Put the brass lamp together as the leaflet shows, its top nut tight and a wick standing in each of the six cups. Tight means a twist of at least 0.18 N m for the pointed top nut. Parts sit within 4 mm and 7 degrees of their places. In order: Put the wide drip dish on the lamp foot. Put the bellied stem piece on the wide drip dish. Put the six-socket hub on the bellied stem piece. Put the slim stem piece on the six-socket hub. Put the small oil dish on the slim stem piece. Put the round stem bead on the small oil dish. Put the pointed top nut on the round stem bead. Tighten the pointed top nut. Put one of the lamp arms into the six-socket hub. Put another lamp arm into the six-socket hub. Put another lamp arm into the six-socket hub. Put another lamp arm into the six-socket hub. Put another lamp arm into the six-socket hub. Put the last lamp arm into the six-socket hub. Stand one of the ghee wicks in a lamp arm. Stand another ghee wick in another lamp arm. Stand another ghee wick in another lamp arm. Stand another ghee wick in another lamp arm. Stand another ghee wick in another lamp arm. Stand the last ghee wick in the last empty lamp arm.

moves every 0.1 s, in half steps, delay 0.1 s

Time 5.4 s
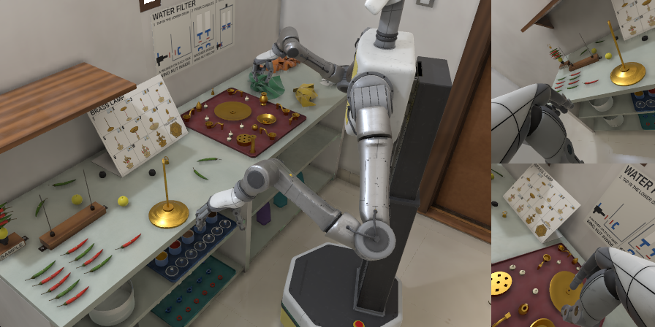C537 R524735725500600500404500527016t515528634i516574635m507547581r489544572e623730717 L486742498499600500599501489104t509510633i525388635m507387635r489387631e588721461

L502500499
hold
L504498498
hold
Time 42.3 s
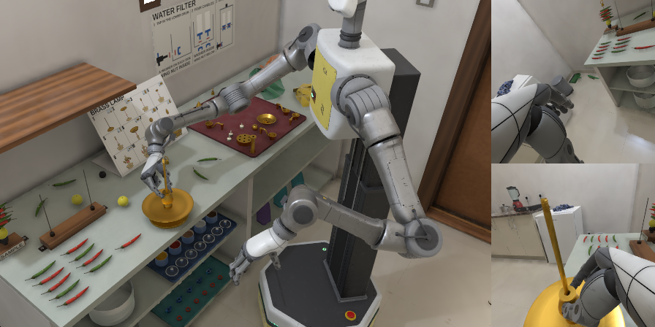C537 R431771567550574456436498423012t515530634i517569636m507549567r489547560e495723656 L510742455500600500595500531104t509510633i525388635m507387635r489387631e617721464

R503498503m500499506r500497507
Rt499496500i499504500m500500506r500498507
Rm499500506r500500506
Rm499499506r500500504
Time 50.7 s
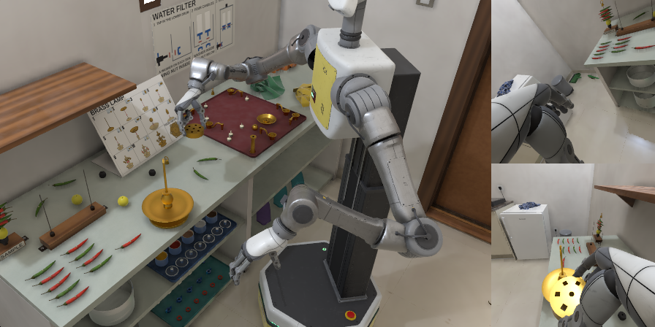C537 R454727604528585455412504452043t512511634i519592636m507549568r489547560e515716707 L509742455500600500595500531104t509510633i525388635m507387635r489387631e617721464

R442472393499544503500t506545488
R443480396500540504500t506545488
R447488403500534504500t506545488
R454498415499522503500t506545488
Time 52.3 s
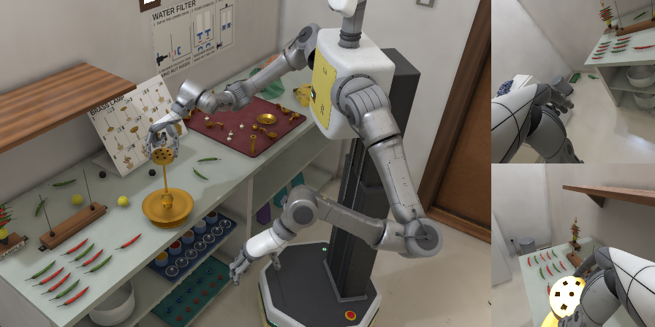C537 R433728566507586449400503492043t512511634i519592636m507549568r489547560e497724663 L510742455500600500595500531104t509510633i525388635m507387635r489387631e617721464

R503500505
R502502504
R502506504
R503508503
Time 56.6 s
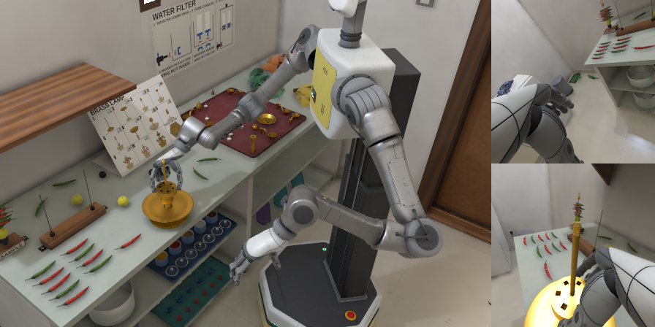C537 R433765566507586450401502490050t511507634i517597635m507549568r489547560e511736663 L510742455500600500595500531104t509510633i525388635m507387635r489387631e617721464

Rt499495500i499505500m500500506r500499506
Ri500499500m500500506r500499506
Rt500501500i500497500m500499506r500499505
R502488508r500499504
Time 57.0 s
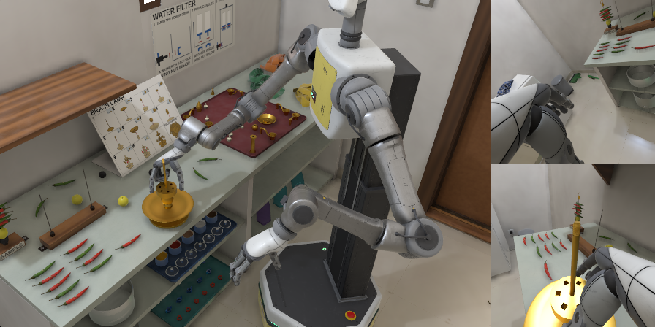C537 R433765567507586450401502490060t510500634i516603635m507548577r489544569e511736663 L510742455500600500595500531104t509510633i525388635m507387635r489387631e617721464

R500474520i500499500
R497466537
R494462553
R495468555e489480547
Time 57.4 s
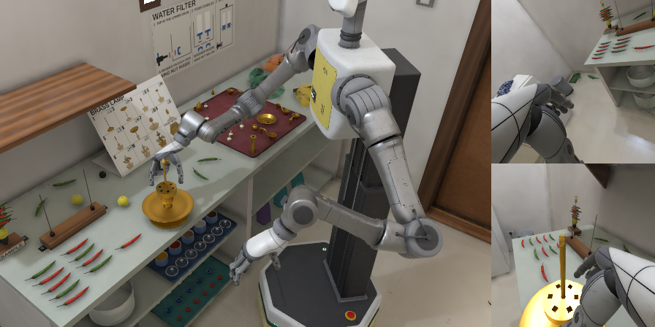C537 R432759574507586450401502490058t510500634i516602635m507547580r489544571e510734670 L510742455500600500595500531104t509510633i525388635m507387635r489387631e617721464

R494476545
R496486528
R500492513
hold
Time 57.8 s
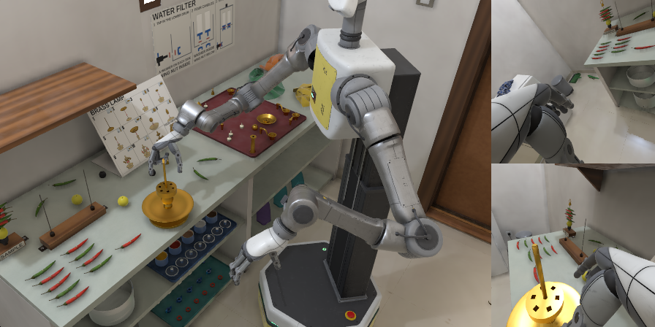C537 R431756580507586450401502490058t510500634i516602635m507547580r489544571e509732675 L510742455500600500595500531104t509510633i525388635m507387635r489387631e617721464

hold
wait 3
R501500502
hold
hold
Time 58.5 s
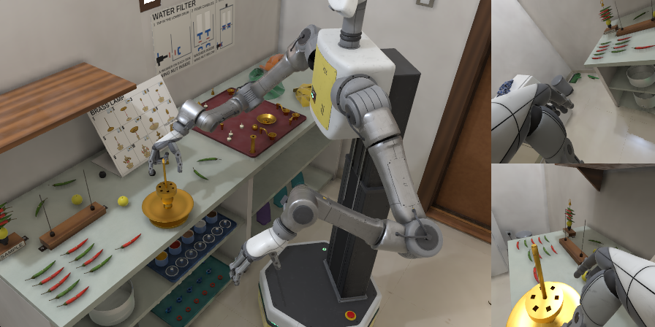C537 R431756580507586450401502490058t510500634i516602635m507547580r489544571e509732676 L510742455500600500595500531104t509510633i525388635m507387635r489387631e617721464

hold
R518496520497492499500t501504500i500496500
R536494541497482499500t501507500i500493500
R553492562496472500500t502510500i500490500
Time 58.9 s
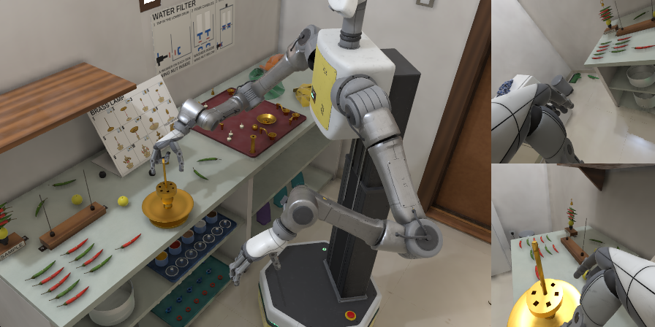C537 R434756583510586449401503486054t511503634i517599635m507547580r489544571e510732678 L509742454500600500595500531104t509510633i525388635m507387635r489387631e617721464

R566490577493466499500t502510500i500490500
R576492588492460497500t502511500i500489500
R579494591492458497500t500500501i500499500
R579496591494458496500t500510499i500489499m500500499r500500499
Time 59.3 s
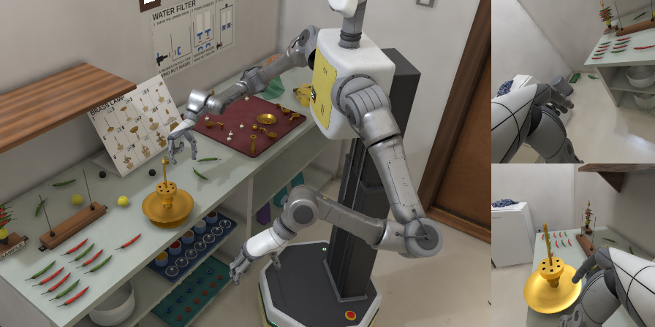C537 R449754599523583450408502460035t513515634i517586635m507547580r489544571e516724700 L510742455500600500595500531104t509510633i525388635m507387635r489387631e617721464

R581496590493456494500t500499500i500498500m500500501r500499500
R582500592493456494500t500501500i500496500
R580502593493456494500t500501500
R581504590494456492500
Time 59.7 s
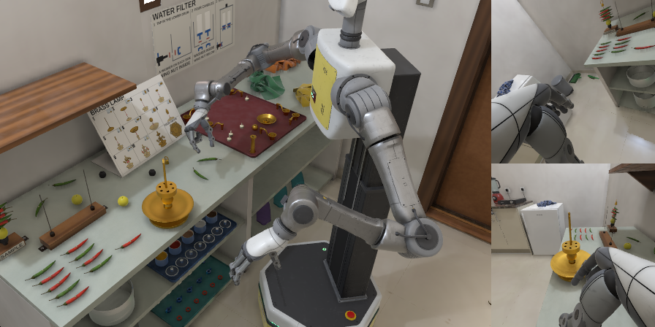C537 R467755619540581456425501434032t513516634i516582635m507547580r489543571e523706722 L510742455500600500595500531104t509510633i525388635m507387635r489387631e617721464

R580506588494456492500r500501500
R580508587494456492500t501512498i501486498m500500498r500501499
R581512586496456491500t500501500i499500500m499500500r500501500
R581514586497456493500i500503500
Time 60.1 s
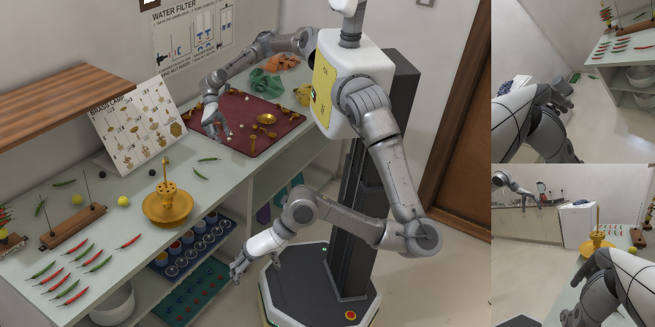C537 R485757639555577468450501414020t514524633i517575635m507547580r489544571e530695731 L510742455500600500595500531104t509510633i525388635m507387635r489387631e617721464

R582516588497456493500m500500501
R581518586498456490500
R581522584498456490500
R572532575498462492500
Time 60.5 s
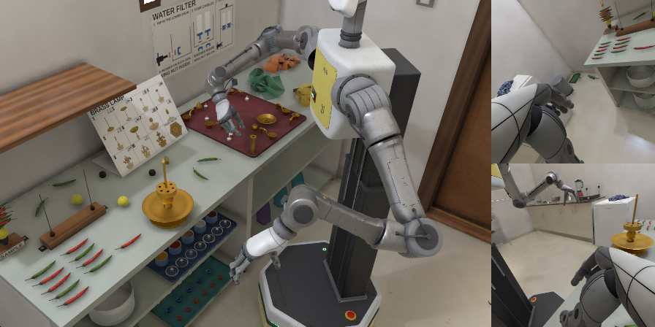C537 R503760658566574486479500402028t514520634i517582635m507547580r489544571e537691736 L510742455500600500595500531104t509510633i525388635m507387635r489387631e617721464

R559540561501468493500
R537542538502478495500
R516538515
R504522505
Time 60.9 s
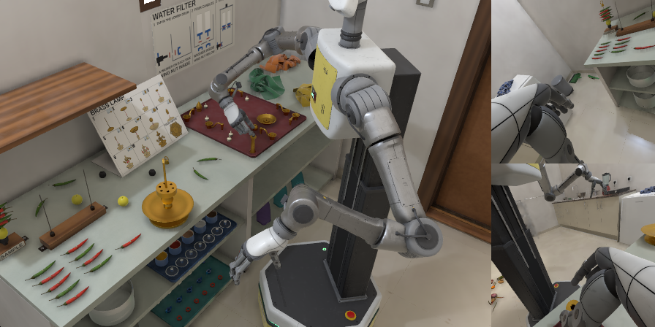C537 R513769670571571498498500400028t514520634i517582635m507547580r489544571e539693736 L510742455500600500595500531104t509510633i525388635m507387635r489387631e617721463

hold
R503500501
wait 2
R502498499
R501498497
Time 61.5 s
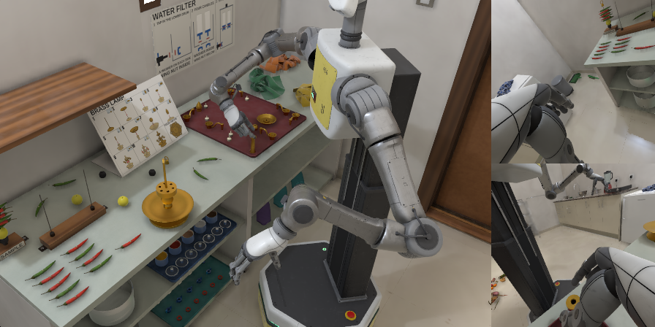C537 R513771670571571499499500400028t514520634i517582635m507547580r489544571e539695735 L510742455500600500595500531104t509510633i525388635m507387635r489387631e617721463

R501498497
hold
hold
R502520499t501504500i500498500
R502542499t501505500i500496500
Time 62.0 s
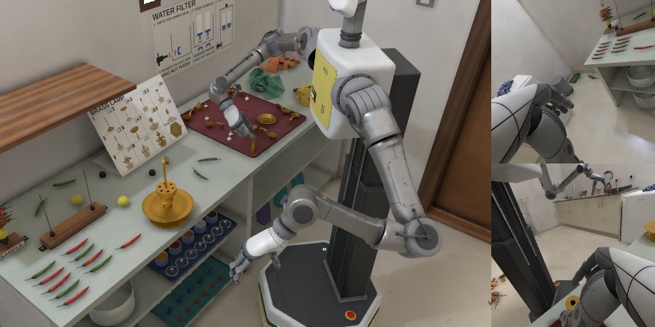C537 R513771670571571499499500400028t514520634i517582635m507547580r489544571e539695735 L510742455500600500595500531104t509510633i525388635m507387635r489387631e617721463

R502548499
R500540500t500503500i499496500
R502522499t500503500i499496500
R502506499i500496500
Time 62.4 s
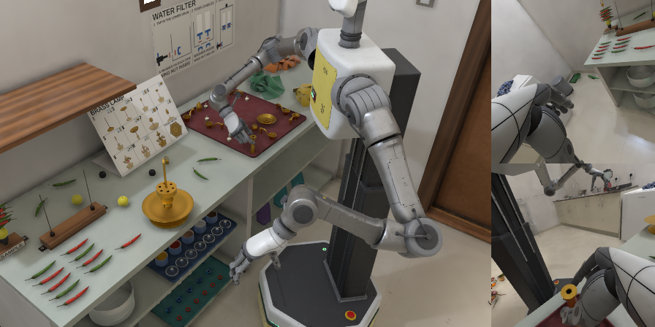C537 R513781669571570499499500400020t514525634i516577635m507547580r489544571e539702731 L509742455500600500595500531104t509510633i525388635m507387635r489387631e617721463

Rt500503500i500496500
Rt500503500i500496500
Rt501503500i500496500
R503498501498500501500t500503500i500496500
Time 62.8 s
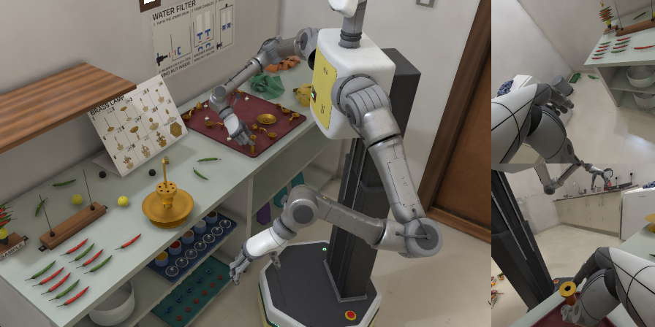C537 R513781669571571499499500400015t515528634i516573635m507547580r489544571e539702731 L510742455500600500595500531104t509510633i525388635m507387635r489387631e617721463

Rt500503500i500496500
Rt500503500i500496500
R500500500t500503500i500495500
Rt500503500i500495500
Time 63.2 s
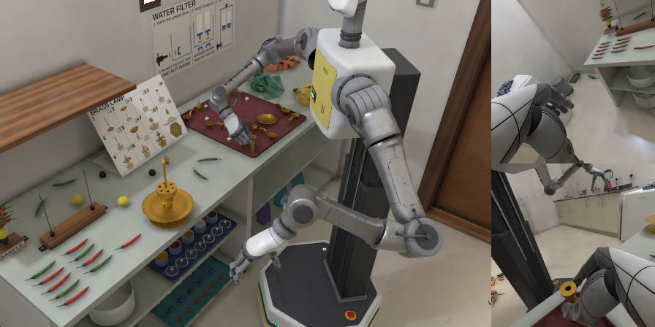C537 R513781669571571499499500400010t515532634i517568635m507547580r489544571e539702732 L510742455500600500595500531104t509510633i525388635m507387635r489387631e617721463

Rt501503500i501495500
Rt501504500i500499500
Rt501514496i502485495m500500498r500500499
Rt503529488i505471486m500500497r500500497
Rt505540480i509460477m500500496
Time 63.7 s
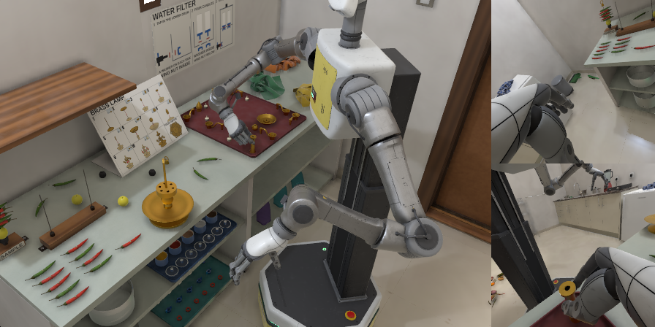C537 R513781669571571499499500400005t516535634i517565636m507547580r489544571e539702731 L510742455500600500595500531104t509510633i525388635m507387635r489387631e617721463

Rt505539480i508461477m500500496r500500497
R502486499t505539480i508460476m500500497r500500497
R502462499t505538481m500500497r500500497
R494440492500502500500t505538481m500500497r500500497
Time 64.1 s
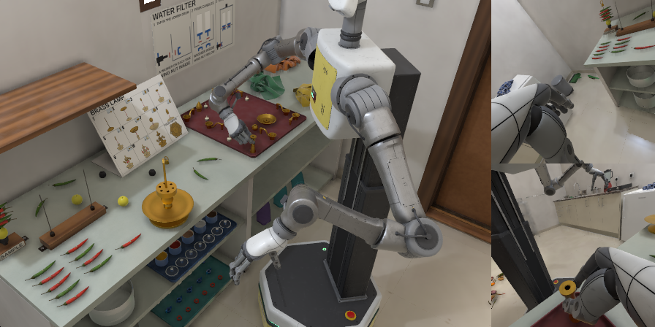C537 R513779669571571499499500400002t516537634i517564635m507547575r489544567e539700733 L509742455500600500595500531104t509510633i525388635m507387635r489387631e617721463

R484424479500508500500t505538480m500500497r500501497
R469416461500514500500t505538480m500500497r500501497
R454418444500518500500t505538480m500500497r500501497
R447422434499522498500t505538481m500500497
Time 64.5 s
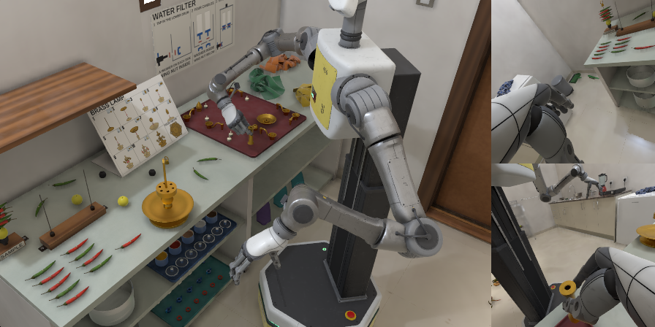C537 R509765664570571495493500400002t516537633i517564635m507547572r489545563e538694735 L510742455500600500595500531104t509510633i525388635m507387635r489387631e617721463

R444424431499524498500t505538481m500501498r500501498e469482495
R443426429500526500500t505538481m500501498
R442426427498526501500t505538481r500501499
R441430426498526501500t505538481
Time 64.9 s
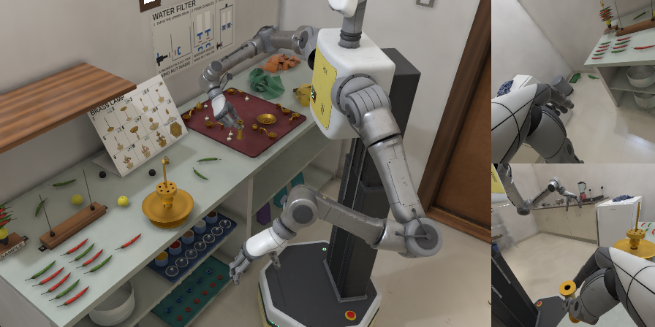C537 R495747647568571482474501403003t516537633i517564635m507548568r489546560e529689733 L509742455500600500595500531104t509510633i525388635m507387635r489387631e617721464

R441432426498528501500t505538481
R438434423498528501500t505538481
R437438421498528501500t505538481
R437442421498528501500t505538481
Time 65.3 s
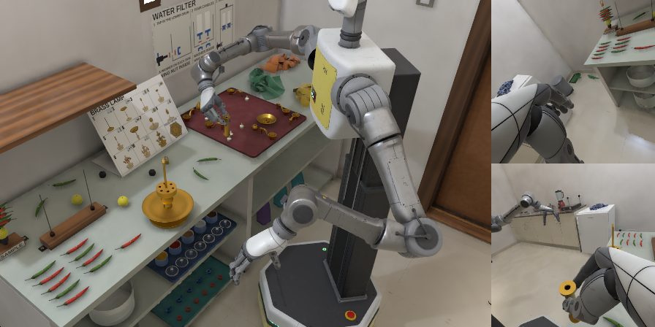C537 R483734631564571470458500409003t516537633i517564635m507548568r489546560e522689730 L510742455500600500595500531104t509510633i525388635m507387635r489387631e617721464

R437446421498528501500t505538481
R435448417498530501500t505538481
R435452416498532501500t505538481
R434456414499532503500t505538481
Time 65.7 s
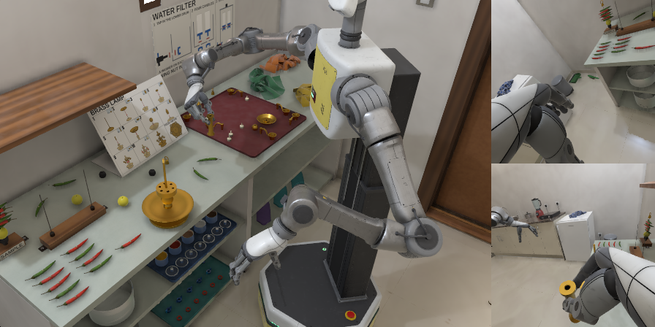C537 R468722613557570458440500420003t516537633i517564635m507548568r489546560e511689722 L510742455500600500595500531104t509510633i525388635m507387635r489387631e617721464

R431462413499530503500t505538481
R431468413499530503500t505538481
R430474411499532503500t505538481
R433480412499530503500t504538481
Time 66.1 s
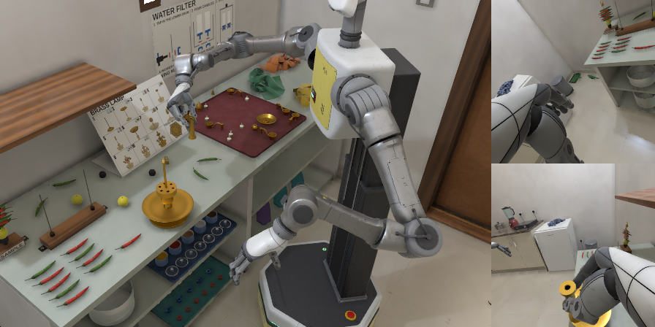C537 R452713593546570446424500435003t516537633i517564635m507548568r489546560e498690710 L510742455500600500595500531104t509510633i525388635m507387635r489387631e617721464

R435488417499526503500t504538481
R441498426501520502500t504538481
R450508435t504538481
R465518452t504538481
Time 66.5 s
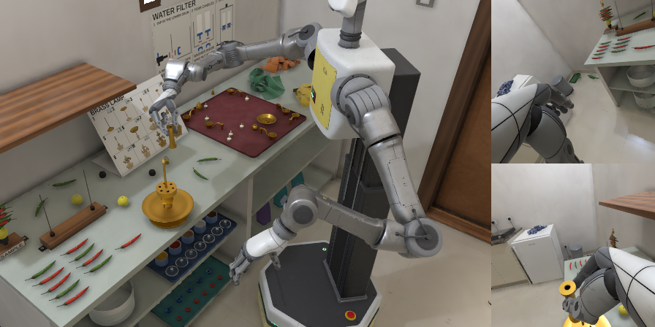C537 R438711574536571439414500449003t516537633i517564635m507548568r489546560e488693693 L510742455500600500595500531104t509510633i525388635m507387635r489387631e617721464

R479524474499502503500t504538480
R491520491t504538480
R498510501t504538481
Rt504538481
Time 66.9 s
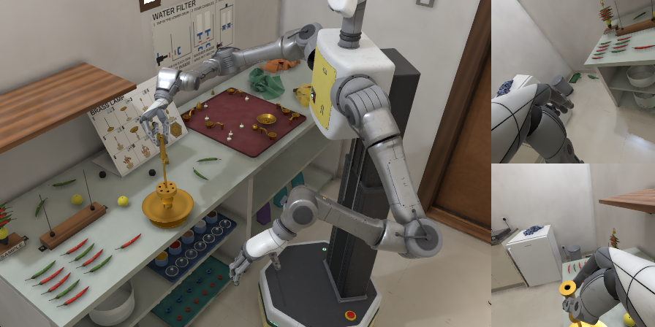C537 R432715567535571438413500451003t516537633i517564635m507548568r489546560e485696685 L509742455500600500595500531104t509510633i525388635m507387635r489387631e617721464

Rt504538481
Rt504538481
Rt504538480
Rt504538480
R503496505t504538481e499496503
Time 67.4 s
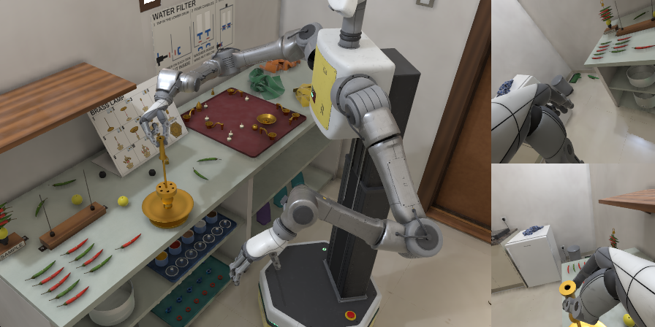C537 R432716567534571438413500451003t516537633i517564635m507548568r489546560e485697685 L510742455500600500595500531104t509510633i525388635m507387635r489387631e617721464

Rt504538481e497492503
Rt504538481
R502498504t504538481
Rt504538481
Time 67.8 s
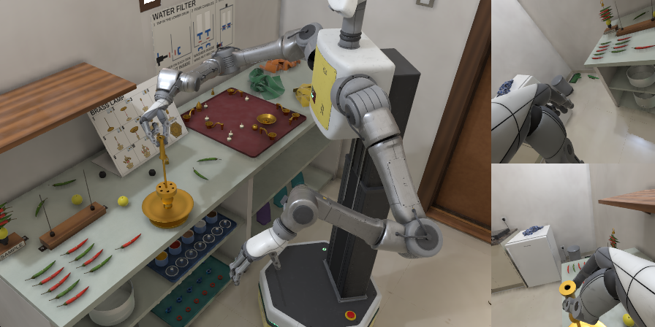C537 R432716567534571438413500451003t516537633i517564635m507548568r489546560e485696685 L510742455500600500595500531104t509510633i525388635m507387635r489387631e617721464

Rt504538481
R503498503499500503500t504538481
R505500502497500503500t504538481
R505502502t504538481
R503502503t504538481
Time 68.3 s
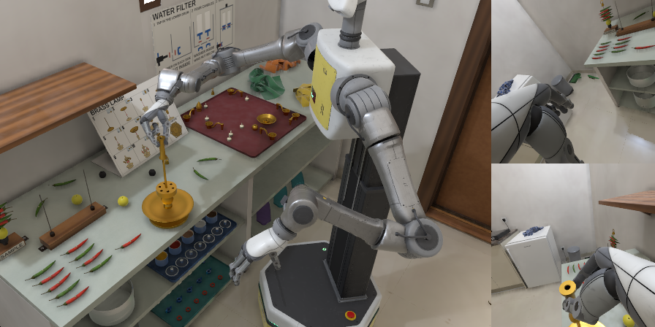C537 R432716567534571438413498451003t516537633i517564635m507548568r489546560e485697686 L510742455500600500595500531104t509510633i525388635m507387635r489387631e617721464

R502502504t504538481
R502504504t504538481
R502506504t504538481
R503510501t504538481
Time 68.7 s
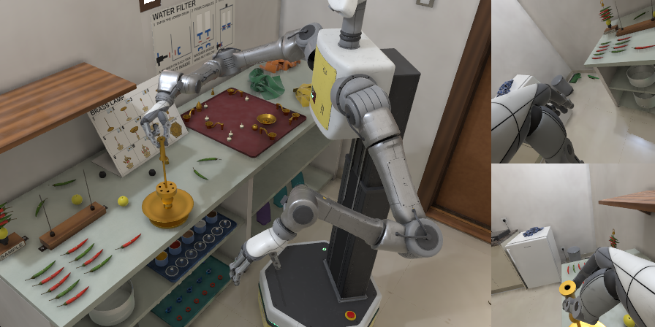C537 R432717567533571438413498451003t516537633i517564635m507548568r489546560e486697686 L510742455500600500595500531104t509510633i525388635m507387635r489387631e617721464

R503512501t504538481
R503510503t504538481
R503504503t504538481
Rt504538481
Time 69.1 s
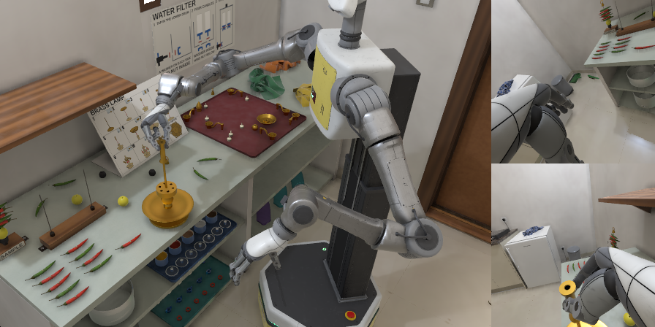C537 R432720567533571438413498451003t516537633i517564635m507548568r489546560e486699686 L510742455500600500595500531104t509510633i525388635m507387635r489387631e617721464

Rt504538481
Rt504538481
R502502504t504538481
R502520504t504538481
R503542501t504538481
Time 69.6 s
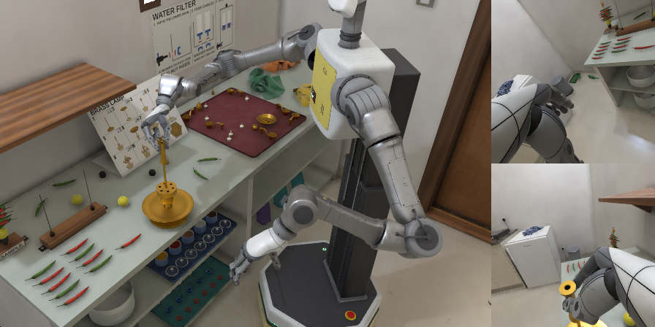C537 R432721567533571438413498451003t516537633i517564635m507548568r489546560e487700685 L510742455500600500595500531104t509510633i525388635m507387635r489387631e617721464

R503554501t504538481
R502560504t504538481
R502560504t504538481
R503560503t504538481
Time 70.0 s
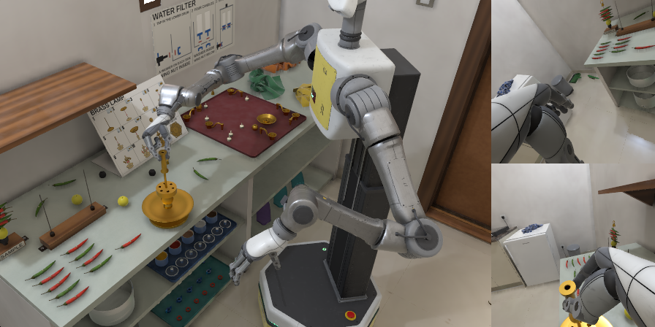C537 R432732567534571438413498451003t516537633i517564635m507548568r489546560e489705684 L510742455500600500595500531104t509510633i525388635m507387635r489387631e617721464

R503558503t504538481
R503556503t504538481i509459476
R503540503t504538481
R503522503t504538481
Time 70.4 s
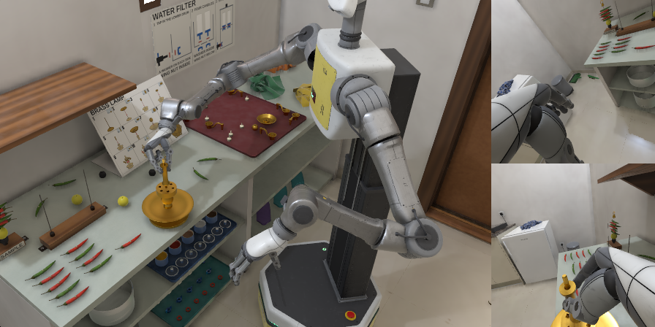C537 R432746567534571438413498451003t516537633i517564635m507548568r489546560e492711682 L510742455500600500595500531104t509510633i525388635m507387635r489387631e617721464

R503508503t504538481
Rt504537481
Rt504537481
Rt504537481
R503498503t502529488i506467484
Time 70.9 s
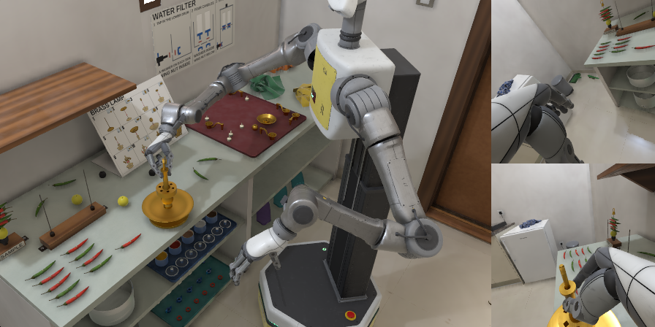C537 R432749567533571438413498451003t516537633i517564635m507548568r489546560e493712682 L510742455500600500595500531104t509510633i525388635m507387635r489387631e617721464

Rt500510497i502488496
Rt500499500i499500500
Ri499500500
Rt500499500i500500499
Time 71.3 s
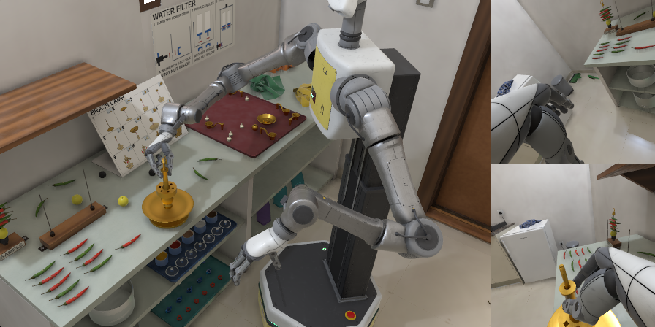C537 R433749567533571438413498451006t516535634i517566636m507548568r489546560e493712682 L510742455500600500595500531104t509510633i525388635m507387635r489387631e617721464

Ri500500499
Rt500497499i500502499
Rt499493500i500506500m500499503r500499503
R501498502t499491501i500510500m500500505r500499506
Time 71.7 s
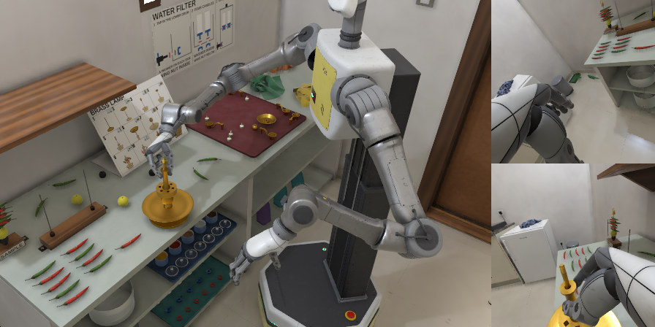C537 R433749567533571438413498451008t516534633i517568635m507548568r489546560e493712682 L510742455500600500595500531104t509510633i525388635m507387635r489387631e617721464

Rt498490501i499510500m500497506r500499506
Rt499494500i500506500m500499508r500499506
Ri500502500m499500507r500499505
Rt500499500r500499504
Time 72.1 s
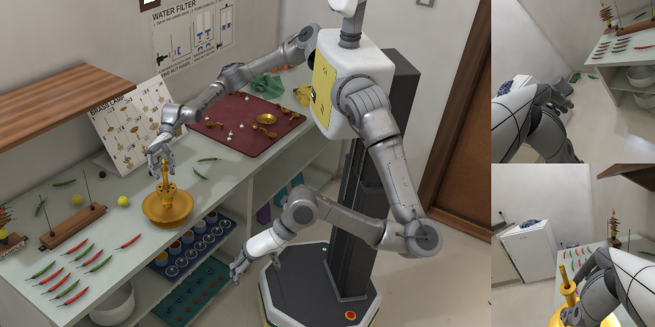C537 R433749567533571438413498451023t514523634i516579635m507546577r489545568e493712682 L510742455500600500595500531104t509510633i525388635m507387635r489387631e617721464

hold
Rm500500501r500499501
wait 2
R492486521t500496500i500504500
R483476545t499493500i500507500
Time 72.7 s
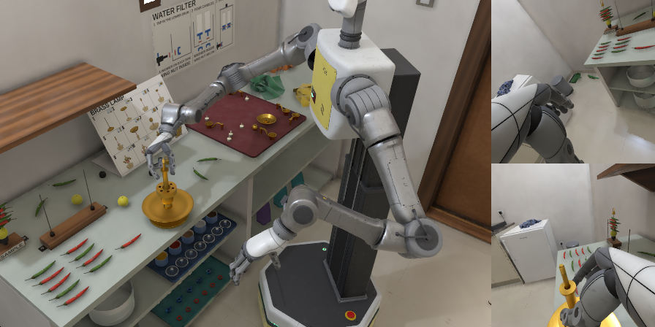C537 R432749568534571438413498451024t514523634i516579635m507547580r489543571e493712682 L510742455500600500595500531104t509510633i525388635m507387635r489387631e617721464

R487472572501492502500t499490500i500510500
R502474590503484501500t498489500i499510500
R529482601503474503500t498489500i500511500
R556490602504464505500t498489500i500511500
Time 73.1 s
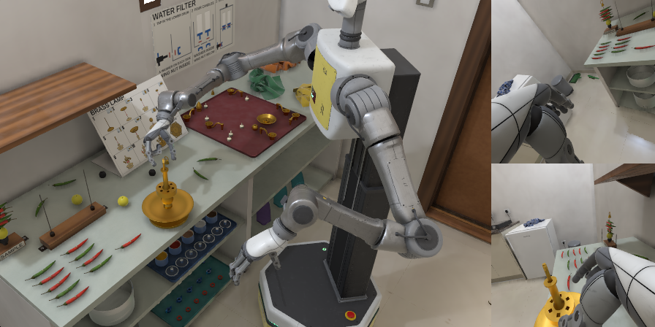C537 R431744584537572441417497444041t512511634i516591635m507547580r489543571e492704692 L510742455500600500595500531104t509510633i525388635m507387635r489387631e617721464

R568494601506460504500t498489500i500511500
R570496600506458504500t498489500i500510500
R571500602506458504500t498490499i500510499
R571502602506458504500t499492499i501508499
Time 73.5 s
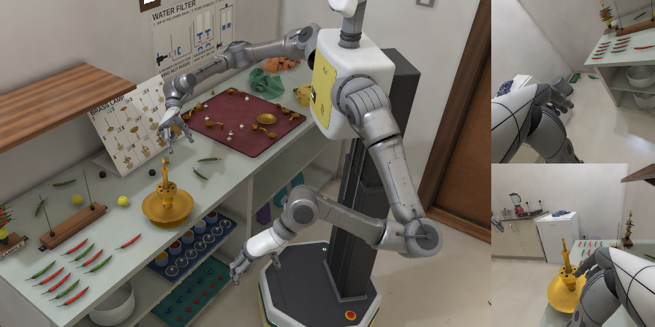C537 R446743607548576457436497423063t510496634i516606635m507547580r489543571e499698707 L510742455500600500595500531104t509510633i525388635m507387635r489387631e617721464

R570506600506458504500t499495499i500505499e530478541
R570510600503458503500e529476539
R570510600503458503500
R570512600504458505500 L503498501
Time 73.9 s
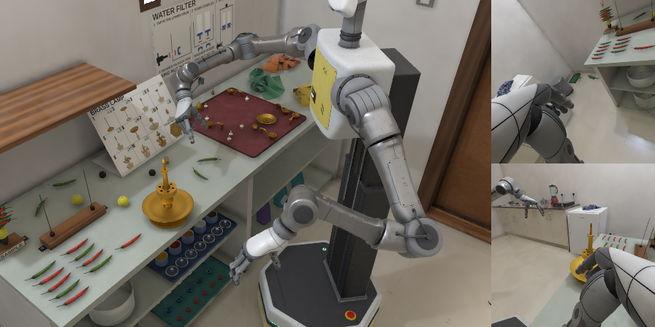C537 R463746632556580478466498406073t509490633i516612634m507547580r489543571e509691720 L510742455500600500595500531104t509510633i525388635m507387635r489387631e617721464

R572514599503460505500
R572518599503460505500
R572520599503458505500
R572522599503458505500
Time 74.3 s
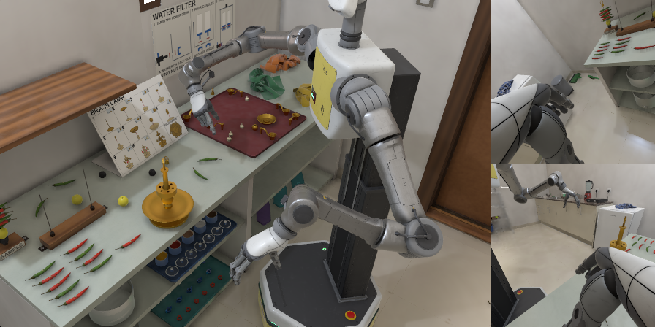C537 R476749652555583494491498400073t509490633i516612634m507547580r489543571e516688726 L510742455500600500595500531104t509510633i525388635m507387635r489387631e617721463

R572524599503460505500
R572524599503460505500
R574526598501460506500e539470526
R574530598500460504500
